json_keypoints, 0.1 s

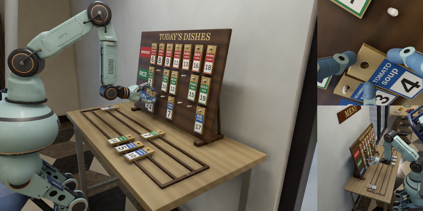R 524 -132 901, 98 -1 -20, -20 0 -98, 47, tips 0 -28 145, 29 16 146, -29 16 146. Base. Camera -118 -1123 1201, 55 78 -29, 82 -57 1
{"arm": {"points": [406.6, -130.7, 924.7, 530.9, -132.4, 933.4, 517.4, -132.2, 867.8], "thumb": [0.0, -28.0, 144.9], "index": [29.0, 16.2, 146.0], "middle": [-29.1, 16.0, 146.1]}, "base": [0.0, 0.0, 0.000]}

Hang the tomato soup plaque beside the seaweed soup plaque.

{"arm": {"points": [419.6, -130.8, 923.0, 542.4, -132.5, 924.5, 531.8, -132.3, 873.1], "thumb": [0.0, -19.1, 141.9], "index": [7.9, 8.0, 138.0], "middle": [-8.1, 8.1, 138.8]}, "base": [0.1, 0.0, 0.000]}
